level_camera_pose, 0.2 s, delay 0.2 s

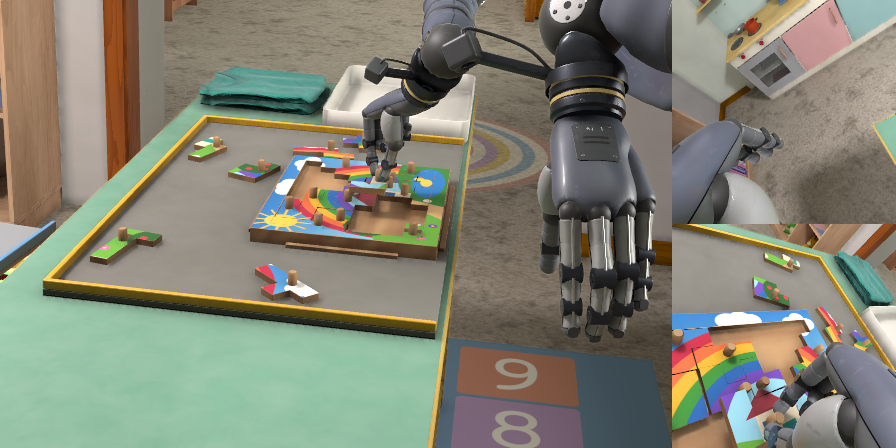R 88 512 1531, -4 100 -2, -53 0 85, 2, tips 16 34 124, 16 57 126, 7 44 71, -10 41 63, -21 39 56. L 200 364 807, 0 100 0, -2 0 100, 96, tips 15 12 123, 21 -106 124, 4 -106 125, -13 -107 122, -28 -104 102. Base. Camera 595, 2 37 93, 100 -5 0
R522628633496600498447500585002t500500500i500500500m500500500r500500500l500500500 L550591452500600500498500600096t500500500i500500500m500500500r500500500l500500500 B500500500

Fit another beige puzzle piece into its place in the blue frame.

R524630631497600498452500588000t500503499i500497499
